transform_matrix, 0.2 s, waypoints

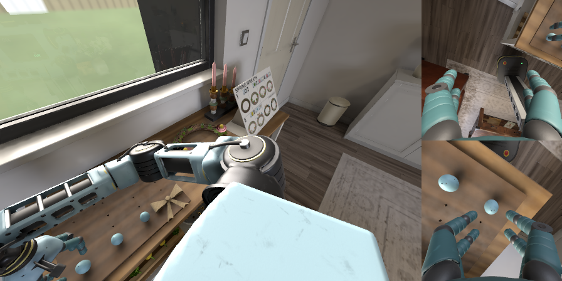R 455 42 75, 0 0 -100, -16 99 0, 46, tips 18 -31 131, 19 31 131, -19 31 131, -19 -31 131. L 345 307 282, 0 0 -100, 0 -100 0, 112, tips 19 66 131, 19 -66 131, -19 -66 131, -19 66 131. Base. Head -67 45. Camera 85 -73 582, 27 -65 -71, -92 -39 0
right matrix: -0.988 -0.157 0.000 0.455 -0.157 0.988 0.001 0.042 0.000 0.001 -1.000 0.075; gripper: 0.046; thumb: 0.018 -0.031 0.131; index: 0.019 0.031 0.131; middle: -0.019 0.031 0.131; ring: -0.019 -0.031 0.131
left matrix: 1.000 0.001 -0.002 0.345 0.001 -1.000 -0.001 0.307 -0.002 0.001 -1.000 0.282; gripper: 0.112; thumb: 0.019 0.066 0.131; index: 0.019 -0.066 0.131; middle: -0.019 -0.066 0.131; ring: -0.019 0.066 0.131
base: 0.000 0.000 0.000
head: -1.168 0.790

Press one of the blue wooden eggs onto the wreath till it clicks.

right matrix: -0.988 -0.157 0.000 0.455 -0.157 0.988 0.000 0.042 0.000 0.000 -1.000 0.059
left matrix: 1.000 0.001 -0.001 0.346 0.001 -1.000 0.001 0.307 -0.001 -0.001 -1.000 0.282
